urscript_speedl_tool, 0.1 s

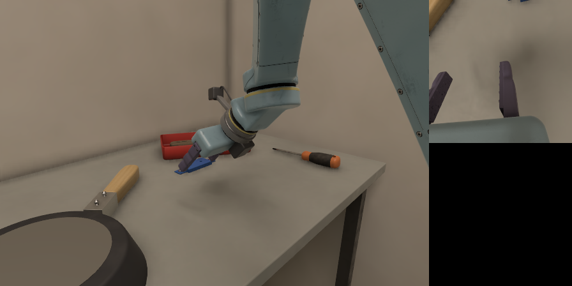R -8 204 546, -50 74 46, 69 2 72, 66. Camera 293, 0 31 95, 100 1 0

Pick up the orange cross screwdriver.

speedl(in_tool([-0.060, 0.231, -0.076, 0.00, 0.00, 0.00]), a=5)
rq_move(21)
